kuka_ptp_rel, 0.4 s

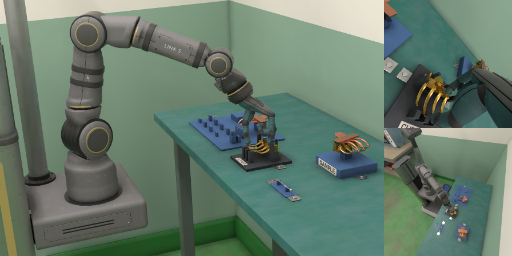R joints -19 2 -46 111 1 36 -12, 448 -181 859, -13 -9 -99, 95 -28 -10, 25, tips 13 13 104, 13 65 105, 5 36 62. Torso joints 357. Base. Camera -163 -1525 1399, 30 90 -32, 94 -33 -5

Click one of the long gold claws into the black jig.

PTP_REL {A1 0.49, A2 0.38, A3 0.14, A4 0.59, A5 2.09, A6 -0.32, A7 -3.51}
GRIP(25.5)
